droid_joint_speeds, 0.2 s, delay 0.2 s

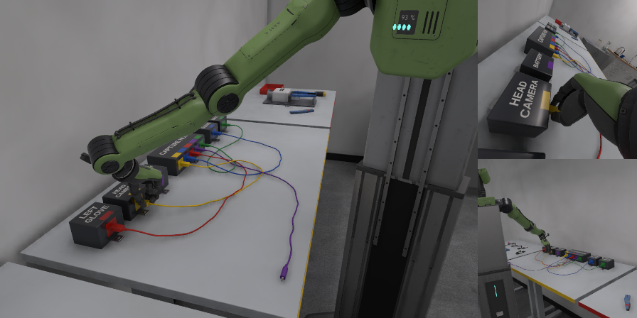R joints 37 32 27 -101 147, 372 -535 43, -5 -9 -99, -99 -12 6, 9, tips 13 34 124, 24 58 126, 6 58 125, -10 43 56. Torso joints 872. Base. Camera 808 159 517, -70 -58 -41, -64 77 -1

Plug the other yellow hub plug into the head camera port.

[0.02, 0.00, -0.04, 0.03, -0.01, 0.70, 0.002, -0.014, 0.003, -0.002, 0.018, -0.001, 0.000, 0.006, 0.000, 0.000, 0.000, 0.000, 0.000, 0.000, 0.000, 0.00]
